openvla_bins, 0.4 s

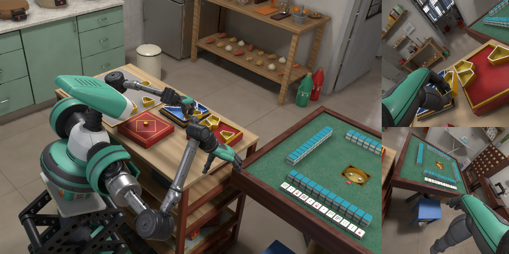R 107 150 1404, -6 80 59, 96 -12 25, 96, tips 15 -12 123, 21 106 124, 4 106 125, -13 107 122, -28 104 102. L -11 -59 1913, 8 70 71, -62 60 -51, 0, tips 16 -39 124, 24 -53 125, 6 -52 125, -10 -42 56, -22 -42 51. Base. Camera 1194, 6 -81 -58

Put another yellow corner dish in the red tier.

128 128 128 128 128 128 255 128 128 128 128 128 128 128 128 128 128 128 128 128 128 128 151 163 103 129 130 128 0 128 128 128 128 128 128 128 128 128 128 128 128 128 128 128 128 128 128
